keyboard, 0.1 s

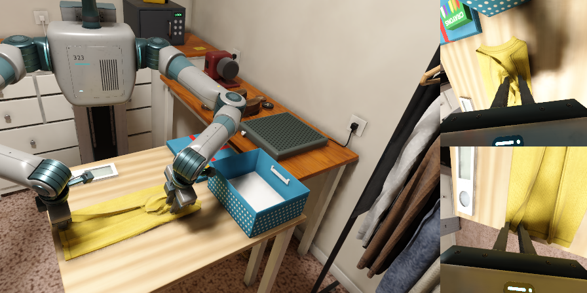R -392 742 623, -20 93 31, 50 37 -78, 24. L -74 735 717, -19 93 31, 50 36 -79, 24. Base. Camera 765, 7 56 83, 99 -12 0

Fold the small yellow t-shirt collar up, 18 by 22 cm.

R> d2 s2 k2 l1 L> d1 s2 k2 l1
